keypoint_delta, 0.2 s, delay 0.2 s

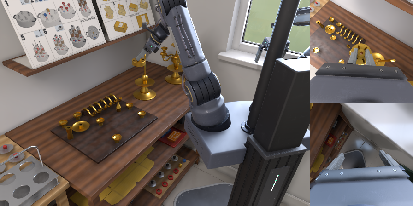R 592 495 1199, -2 97 26, 100 0 8, 110. L -68 505 1215, -64 77 8, 13 0 99, 23. Base. Camera 799, 2 54 84, 100 -3 0

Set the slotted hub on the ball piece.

R500500500 L517449565515499522509499571 B500500500
